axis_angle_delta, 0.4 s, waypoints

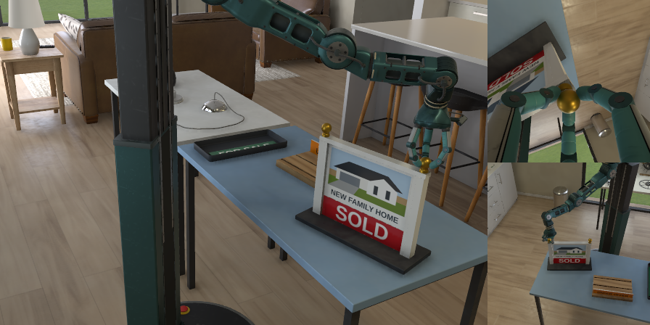R 651 0 313, -3 -28 -96, -7 -96 29, 24, tips 0 -21 152, 17 10 151, -17 10 151. Base. Camera 399 -1375 890, -15 90 -41, 98 18 3

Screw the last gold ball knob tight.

position: 0.0 0.1 0.2; rotation: 0.00 -0.03 -1.00 24.8; gripper: 1.0; thumb: 0.0 2.4 -1.4; index: -2.9 -1.6 -2.0; middle: 3.0 -1.7 -2.1
base: 0.1 0.0 0.0
